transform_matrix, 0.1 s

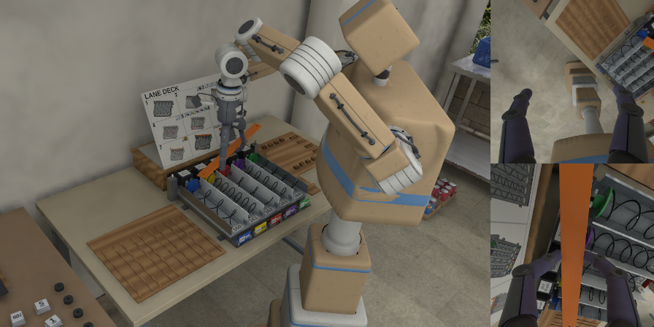R 379 -474 144, 0 0 -100, -89 45 0, 29, tips 0 -23 145, 0 23 146. L 394 111 495, 0 0 -100, 0 -100 0, 126, tips 0 75 146, 0 -74 147. Base. Camera 366 1097 1105, -2 -84 -55, -100 -3 9
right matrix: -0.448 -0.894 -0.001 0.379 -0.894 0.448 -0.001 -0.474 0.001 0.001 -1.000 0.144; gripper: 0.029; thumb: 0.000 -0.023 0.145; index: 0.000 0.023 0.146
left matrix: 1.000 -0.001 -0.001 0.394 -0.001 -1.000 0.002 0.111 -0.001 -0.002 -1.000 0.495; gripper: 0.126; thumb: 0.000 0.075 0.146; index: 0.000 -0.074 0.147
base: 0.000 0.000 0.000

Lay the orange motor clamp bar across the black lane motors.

right matrix: -0.600 -0.800 0.001 0.412 -0.800 0.600 -0.001 -0.458 0.001 -0.001 -1.000 0.145; gripper: 0.014; thumb: 0.000 0.007 0.131; index: 0.000 -0.020 0.121
left matrix: 1.000 -0.001 -0.002 0.394 -0.001 -1.000 0.002 0.111 -0.002 -0.002 -1.000 0.495
